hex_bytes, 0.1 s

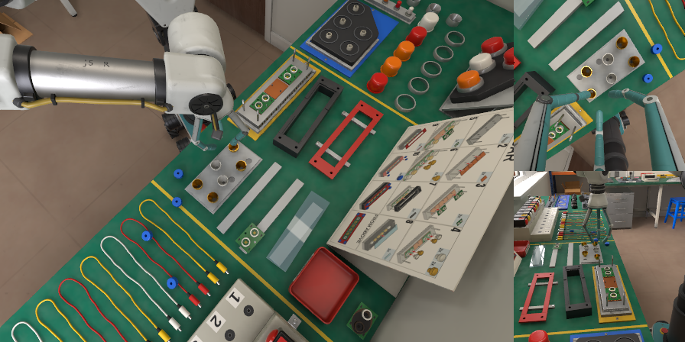R -91 609 318, 1 100 0, -95 0 31, 41, tips 0 -27 200, 23 13 200, -24 14 199. Base. Camera 1483, -1 93 36, 100 1 0

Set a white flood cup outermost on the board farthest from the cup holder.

8748238707FD80079FC37800800800800800800800800800800800800
